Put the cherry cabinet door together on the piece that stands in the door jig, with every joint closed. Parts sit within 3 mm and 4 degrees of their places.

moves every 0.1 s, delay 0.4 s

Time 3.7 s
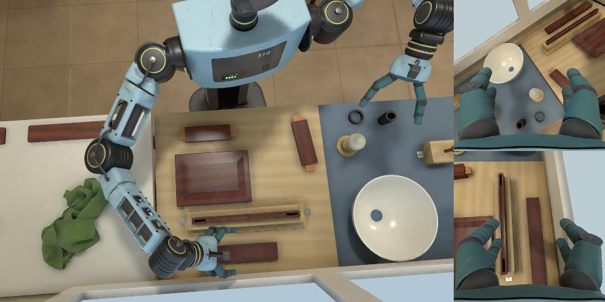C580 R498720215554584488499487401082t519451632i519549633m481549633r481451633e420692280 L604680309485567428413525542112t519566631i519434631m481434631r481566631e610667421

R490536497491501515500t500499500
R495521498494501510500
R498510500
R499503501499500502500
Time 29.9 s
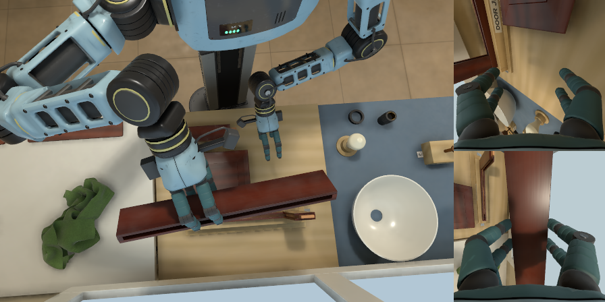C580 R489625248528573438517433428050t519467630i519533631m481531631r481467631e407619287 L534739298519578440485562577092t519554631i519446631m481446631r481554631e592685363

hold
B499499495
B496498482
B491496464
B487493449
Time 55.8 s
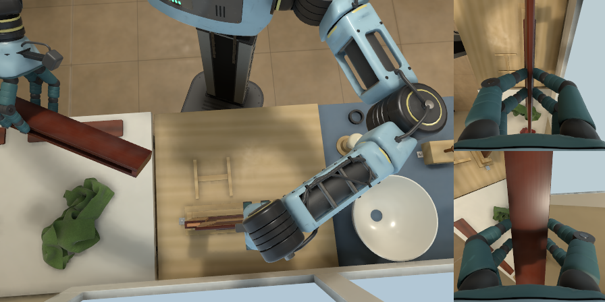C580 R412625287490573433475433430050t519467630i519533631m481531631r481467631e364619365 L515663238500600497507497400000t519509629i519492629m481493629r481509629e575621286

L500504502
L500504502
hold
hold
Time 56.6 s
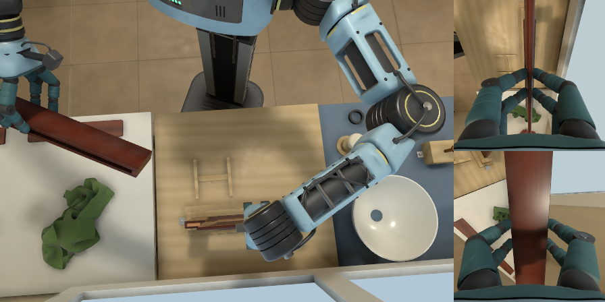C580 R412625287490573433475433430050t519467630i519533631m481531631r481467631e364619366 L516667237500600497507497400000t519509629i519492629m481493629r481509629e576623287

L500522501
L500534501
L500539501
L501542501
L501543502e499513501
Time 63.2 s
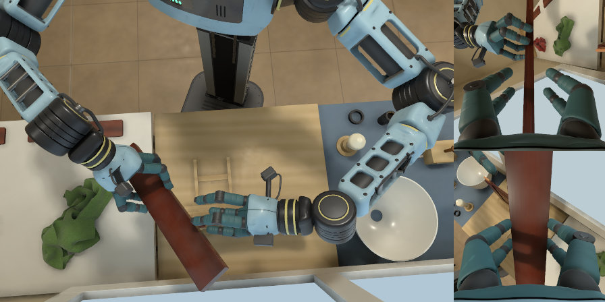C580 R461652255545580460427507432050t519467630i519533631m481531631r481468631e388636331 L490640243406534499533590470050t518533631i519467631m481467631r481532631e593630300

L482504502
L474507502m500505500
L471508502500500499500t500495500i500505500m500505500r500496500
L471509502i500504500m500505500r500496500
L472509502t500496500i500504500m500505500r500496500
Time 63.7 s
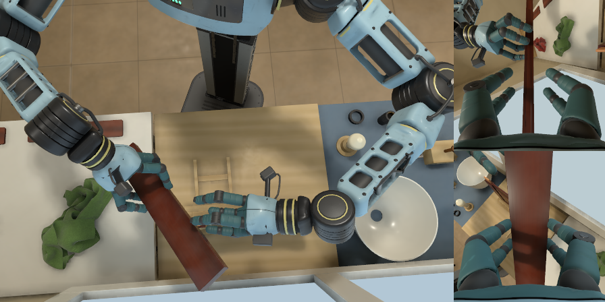C580 R461652255545580460427507432050t519467630i519533631m481531631r481468631e388636331 L489641243406535500533590470046t518531631i519469631m481469631r481531631e592630299

L476508502t500496500i500504500m500505500r500496500e486501489
L481506503t500496500i500504500m500505500r500496500e488501491
L488503502t500496500i500504500m500505500r500496500
Lt500496500i500504500m500505500r500496500
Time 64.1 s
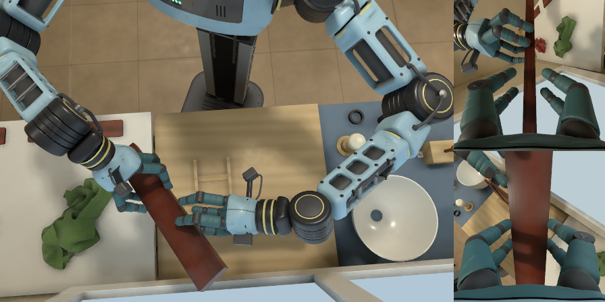C580 R461652255545580460427507432050t519467630i519533631m481531631r481468631e388636331 L480644243406535500534589471036t518525631i519474631m481475631r481526631e586632295

Lt500496500i500504500m500505500r500496500
L500499502t500496500i500504500m500505500r500496500
Lt500496500i500504500m500505500r500496500
Lt500501500i500504500m500502500
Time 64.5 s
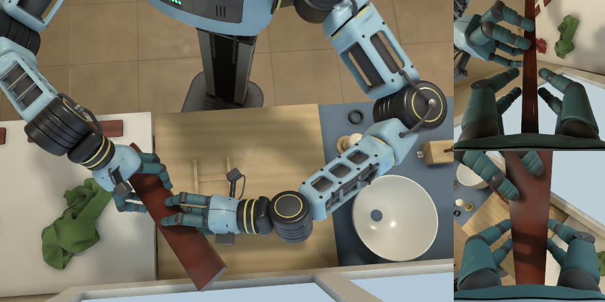C580 R461652255545580460427507432050t519467630i519533631m481531631r481468631e388636331 L474646243406535500534589471027t518521631i519478631m481480631r481521631e584633293

Li500504500m500499500r500501500
Lt500494498i500507498m500509497r500493498
Lt500481492i500524488m500527486r500474488
Lt500471485i500538474m500541472r500460474
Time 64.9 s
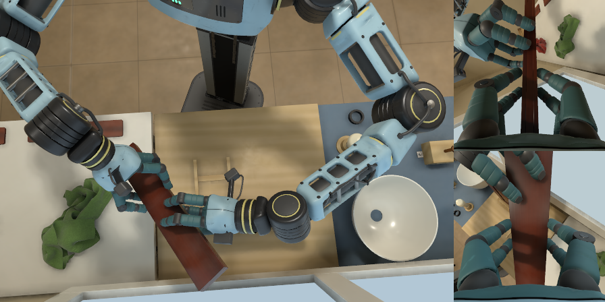C580 R461652255546580460428507432050t519467630i519533631m481531631r481468631e388636331 L474646243406535500534589471019t518518631i519483631m481484632r481518631e584633293

Lt500469482i500542468m500543466r500457468
Li500541469r500458469
Lt500471483
hold
L501499502
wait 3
R499499502t500517497i500472492m500473492r500528491
Rt500499500i500499500m500501500r500501500
Rt500498500i500502500m500502500r500498500
Rt500497500i500504500m500504500r500497500
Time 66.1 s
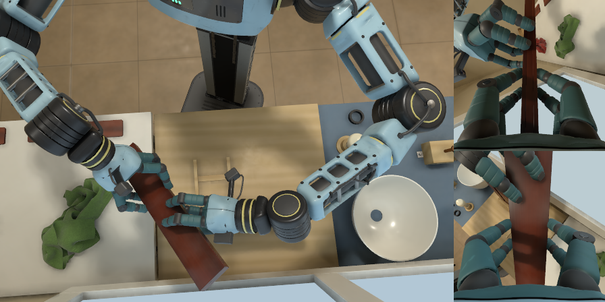C580 R461652255546580460428507431051t519466631i519534631m481532631r481466631e388636331 L474646243406535500534589471013t518515630i519486630m481486630r481515630e584633293

Rt500491500i500510500m500511500r500491500
Rt500486500i500514500m500516500r500486500
Rt500489500i500510500m500512500r500489500
Rt500496500i500505500m500506500r500494500
Rm500501500r500499500
hold
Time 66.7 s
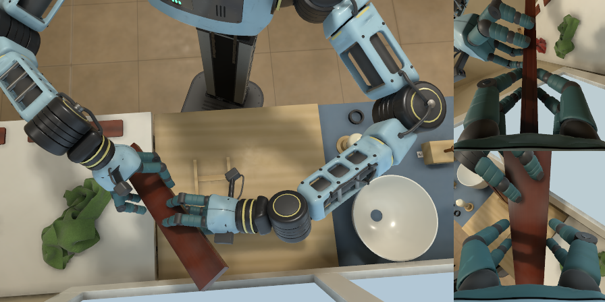C580 R461652255546580460427507432069t519457631i519542631m481542631r481458631e388636331 L474646243407535500534589471013t518515630i519486630m481486630r481515630e584633293

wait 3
R495491506 L505504501504498499500
R490483510 L510511499509495498500
R485473515 L518519498517490496500
R482467516500501499500 L524524498523486494500
R478465511499510496500 L529527498528483493500
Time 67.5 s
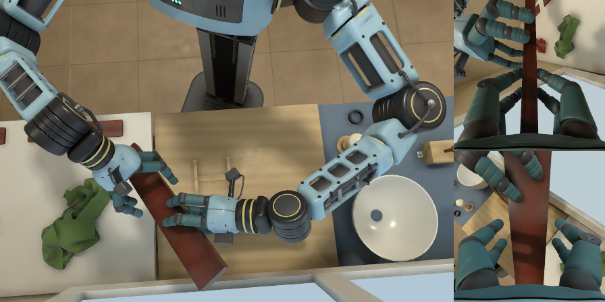C580 R460652255546580460427507432078t519453631i519547631m481547631r481453631e388636331 L474646243407536500534589471013t518515630i519486630m481486630r481515630e584632293

R474467506498520492500 L532530497531481493500
R469474503497528490500 L533530497532480493500
R464480504496532489500 L534530498533479493500
R459486508495533489500 L534529499532479493500e512493511
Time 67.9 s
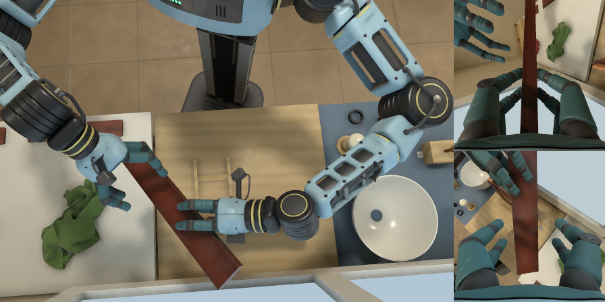C580 R455642259546579459426508434078t519453631i519547631m481547631r481453631e384632334 L481654242409541496542591498013t518515630i519486630m481486630r481515630e588632296

R457489512495532490500 L534528499532478494500e511491510
R460492514496527492500 L534527500532478494500e509494509
R468495513498520495500 L535526500532477495500e508495508
R480498508499512497500 L536527500531477495500e507498508
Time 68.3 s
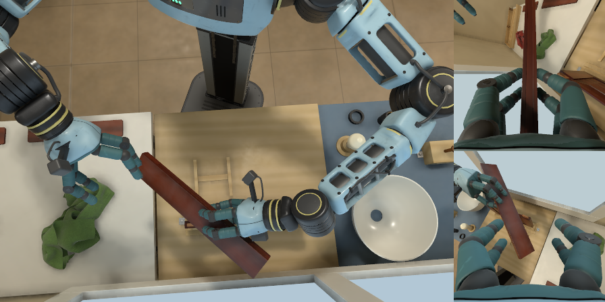C580 R444635259537572441409516462078t519453631i519547631m481547631r481453631e377631341 L493664240414550492543580541013t518515630i519486630m481486630r481515630e593630301

R490499504 L536526499531476495500
L536526499531476495500
L535524500531476495500
L533523500529477495500
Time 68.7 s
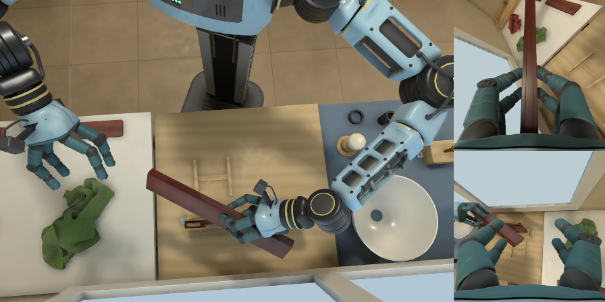C580 R432633263526567430404522486078t519453631i519547631m481547631r481453631e371632350 L504674240420559491532556576013t518515630i519486630m481486630r481515630e596628304

L531522500527478495500
L525520500521482496500
L519517498516486497500
L511512499509492499500
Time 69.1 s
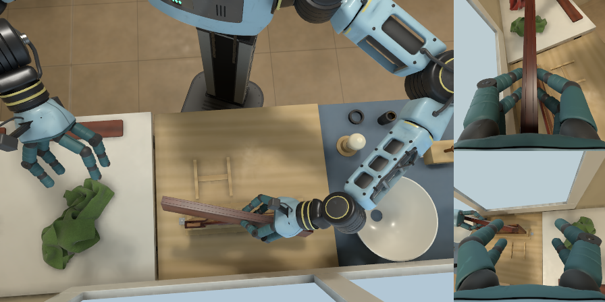C580 R431633263525567430403523487078t519453631i519547631m481547631r481453631e371632351 L517683239425566492510524597013t518515630i519486630m481486630r481515630e598628307

hold
hold
hold
hold
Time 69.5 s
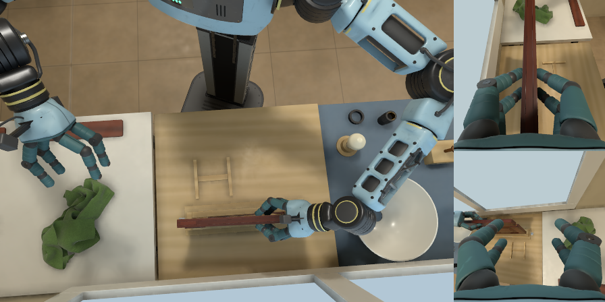C580 R431633263525567430403522487078t519453631i519547631m481547631r481453631e371632351 L524689239429570493493503600013t518515630i519486630m481486630r481515630e598628307

hold
L499498501
hold
L499498501
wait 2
L499499501
L499501500
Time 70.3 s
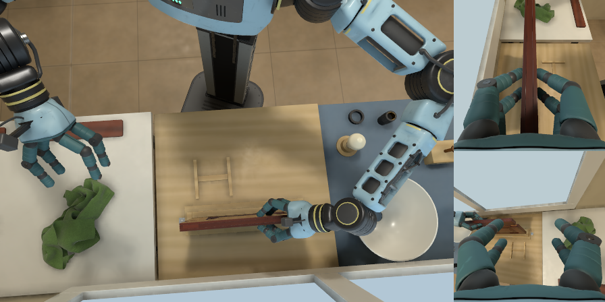C580 R431633263525567430403522487078t519453631i519547631m481547631r481453631e371632351 L524690238429570493492502600013t518515630i519486630m481486630r481515630e598629307

L500503500
L500505501
L500505501
L499506502
L499505502
L500505502
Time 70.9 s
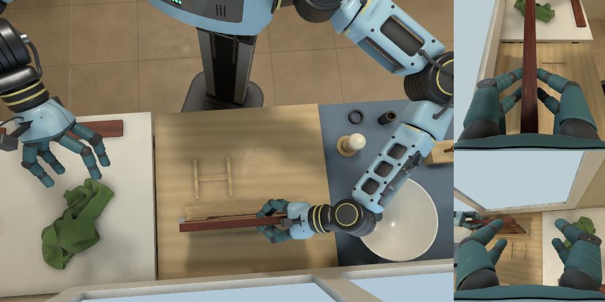C580 R431633263525567430403522487078t519453631i519547631m481547631r481453631e371632351 L524691238429570493492502600013t518515630i519486630m481486630r481515630e598629306

L500505501
L500505501
L500506501
L500506502
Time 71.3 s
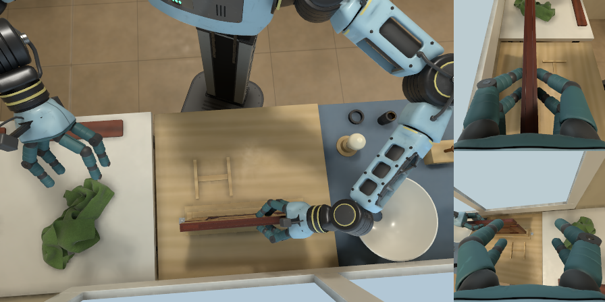C580 R431633263525567430403522487078t519453631i519547631m481547631r481453631e371632351 L524693238429570493492502600013t518515630i519486630m481486630r481515630e597630306

L500506502
L499505502
L499505501
L499505501
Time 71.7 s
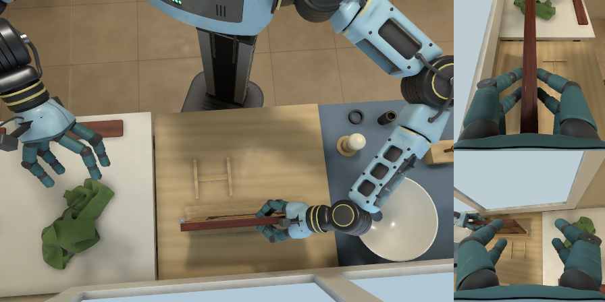C580 R431633263525567430403522487078t519453631i519547631m481547631r481453631e371632351 L524696238429570493492502600013t518515630i519486630m481486630r481515630e597630306

L500505501
L500505502
L500504502
hold
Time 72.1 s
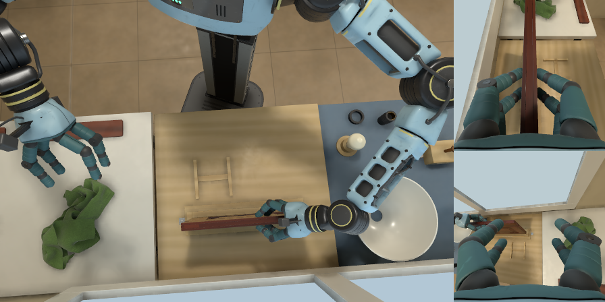C580 R431633263525567430403522487078t519453631i519547631m481547631r481453631e371632351 L524698238429570493492502600013t518515630i519486630m481486630r481515630e597631305

hold
hold
hold
L500500501
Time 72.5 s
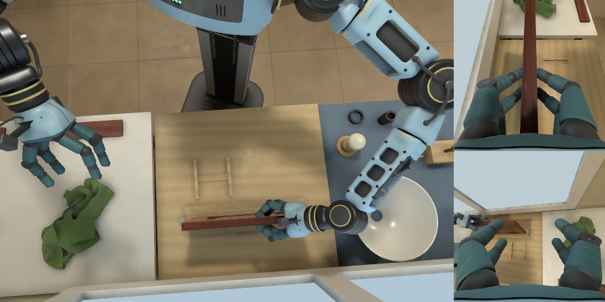C580 R431632263525567430403522487078t519453631i519547631m481547631r481453631e371632351 L524699238429570493492502600013t518515630i519486630m481486630r481515630e596632305

hold
hold
L500500501
L500499501
hold
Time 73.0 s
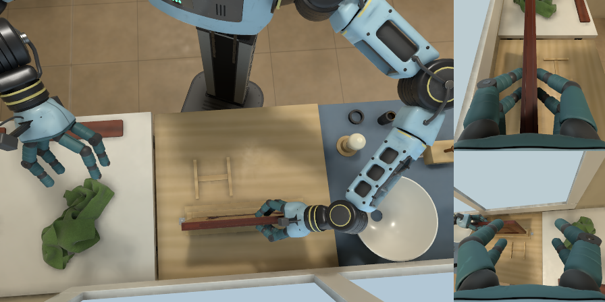C580 R431633263525567430403522487078t519453631i519547631m481547631r481453631e371632351 L524699238429570493492502600013t518515630i519486630m481486630r481515630e596632305

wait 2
Lt500473485i500540471m500542468r500460471
Lt500486494i500522489m500523488r500478489
Lt500501500i500499500m500499500r500501500
Lt500502500i500498500m500498500r500502500
Lt500504500i500496500m500496500r500504500
Lt500512500i500488500m500486500r500512500
Lt500515501i500486501m500484500r500514501
Lt500509501i500489501m500489500r500510501
Lr500504501
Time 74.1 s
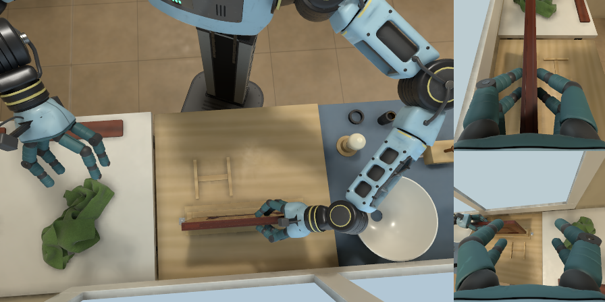C580 R431632263525567430403522487078t519453631i519547631m481547631r481453631e371632351 L524699238429570493492502600018t518517630i519483630m481484631r481518630e596632305

Li500498500r500501500
hold
hold
hold
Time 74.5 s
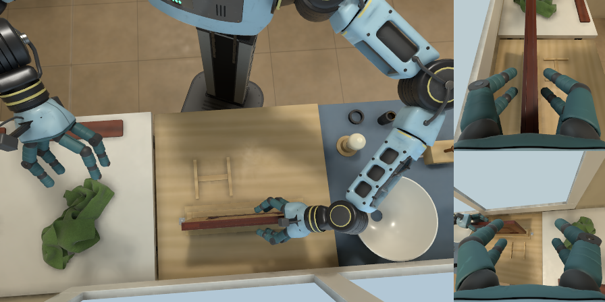C580 R431633263525567430403522487078t519453631i519547631m481547631r481453631e371632351 L524699238429570493492502600043t518530631i519471631m481470631r481530631e596632305

hold
hold
L499500502
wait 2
L500500501
hold
L500499501
L500497501
L503490502
L505482502
L508472503
L511466504
